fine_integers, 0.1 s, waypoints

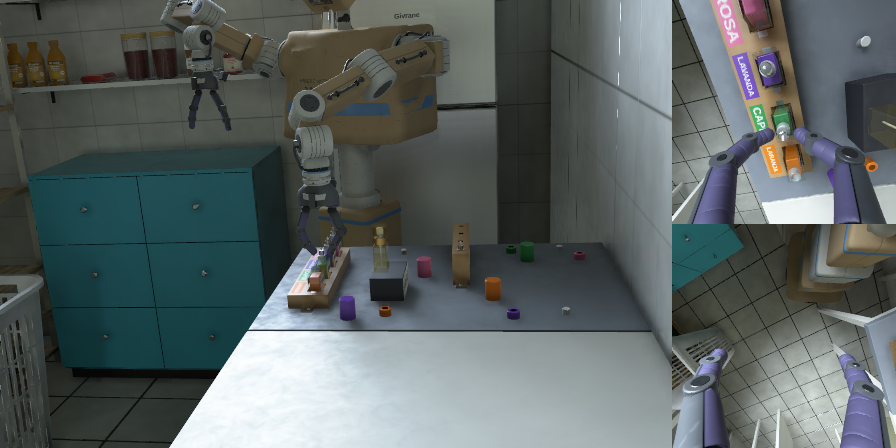R 308 -269 307, 0 0 -100, 0 100 0, 126, tips 0 -74 146, 0 74 147. L 530 296 91, -1 -2 -100, -31 95 -1, 22, tips 0 20 146, 0 -19 146. Base. Camera 1704 1317 581, -74 -61 -27, -62 78 -7
30825,-26938,30709,-36,-31390,-50,12610,0,-7442,14610,0,7367,14673,52972,29644,9083,4987,-30938,249,2189,0,1974,14568,0,-1876,14634,0,0,0

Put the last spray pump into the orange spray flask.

30836,-27001,30690,-36,-31400,-43,12610,0,-7436,14613,0,7360,14675,53044,29630,9136,4984,-30942,250,2271,0,2008,14569,0,-1882,14637,-9,26,-8
